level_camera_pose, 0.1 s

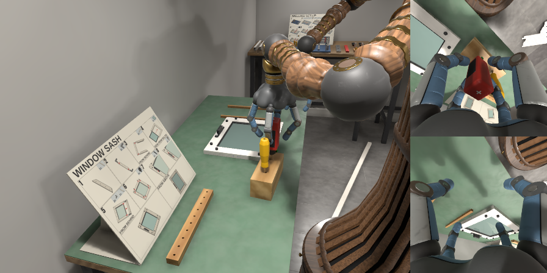R 371 573 1410, -27 95 -14, -29 -22 -93, 149, tips 0 -84 179, 85 0 179, 0 84 179, -84 0 179. L 198 480 919, 0 100 0, 92 0 -39, 64, tips 0 42 179, 41 0 179, 0 -42 179, -42 0 179. Base. Camera 653, -3 46 89, 100 6 0
R593643603473595486471478407149t500500500i500500500m500500500r500500500 L549620480500600500592500461064t500500500i500500500m500500500r500500500 B500500500

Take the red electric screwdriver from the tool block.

L549620480500600500592500461056t500495500i495500500m500505500r505500500
